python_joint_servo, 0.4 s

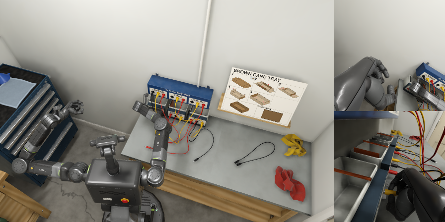R joints 103 6 -114 57 -112 108 -16, 639 -195 43, 38 -28 -88, -35 -92 14, 0, tips 11 37 105, 18 57 108, 7 46 63, -10 43 55, -22 42 50. L joints 146 89 -96 123 103 -54 87, 423 261 373, 31 -85 -42, -94 -34 0, 10, tips 17 -29 106, 18 -65 108, 6 -43 74, -10 -40 66, -21 -39 60. Torso joints 198. Base. Camera -468 -335 1602, 59 5 -81, 7 -100 -1
right.servo_j([1.799, 0.112, -1.989, 0.991, -1.947, 1.884, -0.271])
right.gripper.move(0.000)
right.move_thumb(0.011, 0.037, 0.105)
right.move_index(0.018, 0.057, 0.108)
right.move_middle(0.007, 0.046, 0.063)
right.move_ring(-0.010, 0.043, 0.055)
right.move_little(-0.022, 0.042, 0.050)
left.servo_j([2.543, 1.548, -1.680, 2.152, 1.794, -0.941, 1.514])
left.gripper.move(0.010)
left.move_thumb(0.017, -0.029, 0.106)
left.move_index(0.018, -0.065, 0.108)
left.move_middle(0.006, -0.043, 0.074)
left.move_ring(-0.010, -0.040, 0.066)
left.move_little(-0.021, -0.039, 0.060)
torso.move(0.198)
base.move(0.000, 0.000, 0.000)

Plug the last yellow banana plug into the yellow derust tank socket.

right.servo_j([1.786, 0.087, -1.995, 0.919, -1.959, 1.858, -0.308])
right.move_thumb(0.021, 0.059, 0.090)
right.move_index(0.024, 0.034, 0.092)
right.move_middle(0.007, 0.045, 0.062)
right.move_ring(-0.010, 0.044, 0.056)
right.move_little(-0.021, 0.041, 0.051)
left.servo_j([2.540, 1.543, -1.682, 2.148, 1.792, -0.937, 1.513])
left.move_thumb(0.018, -0.029, 0.106)
left.move_index(0.017, -0.065, 0.108)
left.move_middle(0.006, -0.043, 0.075)
